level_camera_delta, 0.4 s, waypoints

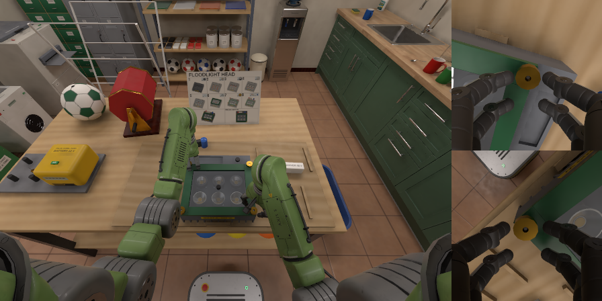R 114 666 260, 0 100 0, -77 0 63, 36, tips 19 -26 147, 18 26 147, -18 25 146, -18 -25 146. L -144 668 459, 0 100 0, -26 0 97, 31, tips 18 25 146, 18 -22 145, -18 -23 145, -18 22 146. Base. Head 0 52. Camera 792, 0 79 62, 100 0 0

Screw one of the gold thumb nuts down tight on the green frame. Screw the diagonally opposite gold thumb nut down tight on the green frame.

R484500504500388500499t500501500i500500500m500501500r500499500 L490500512500403500505t500501501i500496501m500497501r500504501 B500500500
